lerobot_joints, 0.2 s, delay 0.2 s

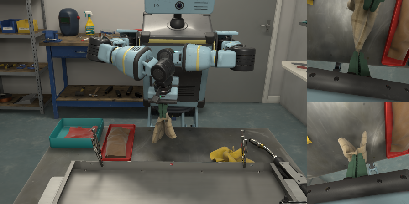R joints 122 18 -102 83 -65 88 67, 480 -61 159, -26 1 -97, -7 -100 0, 2. L joints 117 6 -90 109 -93 90 -81, 369 -53 160, 13 -1 -99, -8 -100 0, 3. Torso joints 448. Base. Camera 1623 -62 659, -93 -3 -36, -4 100 1
{"right_j1.pos": 122.2, "right_j2.pos": 17.5, "right_j3.pos": -102.4, "right_j4.pos": 83.1, "right_j5.pos": -65.2, "right_j6.pos": 88.3, "right_j7.pos": 66.5, "right_grip.pos": 2, "left_j1.pos": 116.7, "left_j2.pos": 5.7, "left_j3.pos": -90.4, "left_j4.pos": 109.1, "left_j5.pos": -92.6, "left_j6.pos": 89.7, "left_j7.pos": -81.3, "left_grip.pos": 2, "t1.pos": 447.7, "forward.pos": 0.0, "left.pos": 0.0, "turn_left.pos": 0.0}

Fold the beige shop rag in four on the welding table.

{"right_j1.pos": 122.7, "right_j2.pos": 18.6, "right_j3.pos": -102.3, "right_j4.pos": 84.2, "right_j5.pos": -65.2, "right_j6.pos": 89.3, "right_j7.pos": 65.2, "right_grip.pos": 0, "left_j1.pos": 116.9, "left_j2.pos": 3.9, "left_j3.pos": -89.7, "left_j4.pos": 107.6, "left_j5.pos": -92.0, "left_j6.pos": 90.0, "left_j7.pos": -79.4, "left_grip.pos": 5, "t1.pos": 447.6, "forward.pos": -0.1, "left.pos": -0.1, "turn_left.pos": 0.0}
